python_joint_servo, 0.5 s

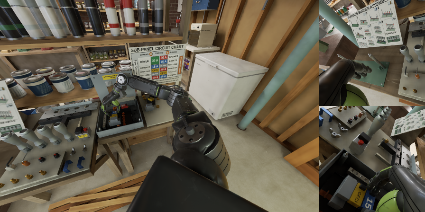R joints 57 60 -46 81 93 -70 -36, 539 -353 910, 1 1 -100, 68 73 2, 34, tips 15 23 124, 23 71 125, 6 72 125, -10 43 56, -22 42 51. L joints 102 30 -68 84 67 -96 49, 573 138 1146, 0 0 -100, -100 0 0, 96, tips 15 12 123, 21 -106 124, 4 -106 125, -13 -107 122, -28 -104 102. Torso joints 377. Base. Head -61 40. Camera 64 -76 1356, 37 -67 -64, -88 -48 0
right.servo_j([0.988, 1.052, -0.798, 1.417, 1.630, -1.219, -0.625])
right.gripper.move(0.034)
right.move_thumb(0.015, 0.023, 0.124)
right.move_index(0.023, 0.071, 0.125)
right.move_middle(0.006, 0.072, 0.125)
right.move_ring(-0.010, 0.043, 0.056)
right.move_little(-0.022, 0.042, 0.051)
left.servo_j([1.772, 0.523, -1.181, 1.474, 1.174, -1.679, 0.855])
left.gripper.move(0.096)
left.move_thumb(0.015, 0.012, 0.123)
left.move_index(0.021, -0.106, 0.124)
left.move_middle(0.004, -0.106, 0.125)
left.move_ring(-0.013, -0.107, 0.122)
left.move_little(-0.028, -0.104, 0.102)
torso.move(0.377)
base.move(0.000, 0.000, 0.000)
head.move(-1.066, 0.697)

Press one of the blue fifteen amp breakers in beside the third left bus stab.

right.servo_j([0.982, 1.044, -0.801, 1.407, 1.626, -1.215, -0.632])
right.gripper.move(0.019)
right.move_thumb(0.015, 0.031, 0.122)
right.move_index(0.023, 0.067, 0.125)
right.move_middle(0.006, 0.068, 0.124)
right.move_ring(-0.010, 0.042, 0.056)
right.move_little(-0.021, 0.041, 0.052)
left.servo_j([1.771, 0.519, -1.183, 1.464, 1.172, -1.675, 0.850])
